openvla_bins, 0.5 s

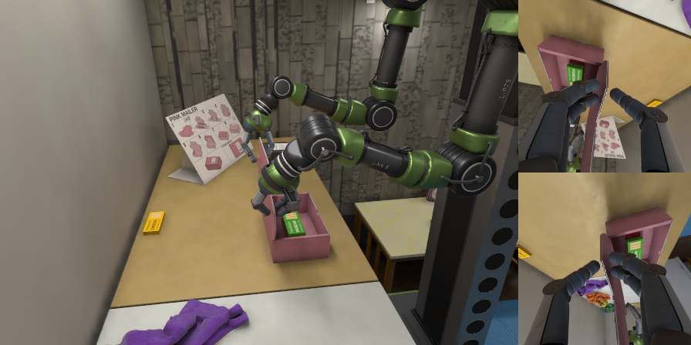R -2 -47 1129, 1 100 1, 100 -1 -8, 13, tips 0 -15 146, 12 14 146, -12 16 146. L 35 89 841, -7 65 76, -96 17 -23, 14, tips 0 16 145, 12 -15 147, -12 -15 147. Base. Camera 643, -4 -90 -43

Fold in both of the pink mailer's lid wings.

128 128 128 128 128 128 0 128 135 128 128 121 128 128 123 128 128 128 128 128 128 128 0 128 122 128 128 135 128 128 135 128 128 128 128
